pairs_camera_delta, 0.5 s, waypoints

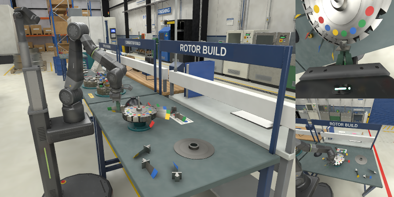R -186 59 1375, 2 85 52, 1 52 -85, 5. Base. Camera 593, -3 -96 -29

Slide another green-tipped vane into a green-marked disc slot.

position x=+0 y=+21 z=+7 rotation rx=+0.1 ry=-0.6 rz=+1.0 grip=-5 | base forward=+0 left=+0 turn_left=+0.0
